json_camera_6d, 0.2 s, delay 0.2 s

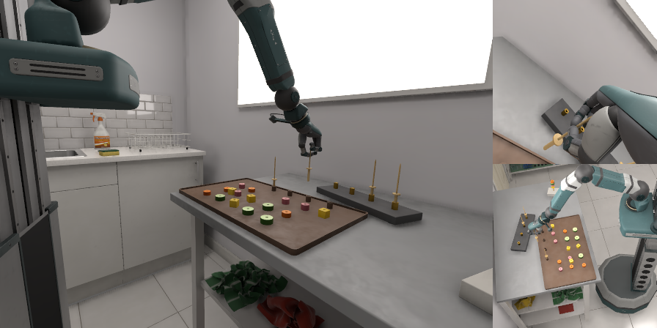R 227 -22 820, 7 97 22, 85 -17 49, 0, tips 17 37 106, 19 52 108, 6 44 69. Base. Camera 257, 2 -99 -16
{"arm": {"position": [0.227, -0.022, 0.820], "rotation": [-0.516, -0.151, 0.843, 0.854, -0.172, 0.492], "gripper": 0.000, "thumb": [0.017, 0.037, 0.106], "index": [0.019, 0.052, 0.108], "middle": [0.006, 0.044, 0.069]}, "base": [0.000, 0.000, 0.000]}

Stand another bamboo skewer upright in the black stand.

{"arm": {"position": [0.325, -0.038, 0.806], "rotation": [-0.444, -0.155, 0.882, 0.893, -0.155, 0.422], "gripper": 0.000, "thumb": [0.017, 0.039, 0.105], "index": [0.019, 0.051, 0.107], "middle": [0.006, 0.044, 0.069]}, "base": [0.000, 0.000, 0.001]}
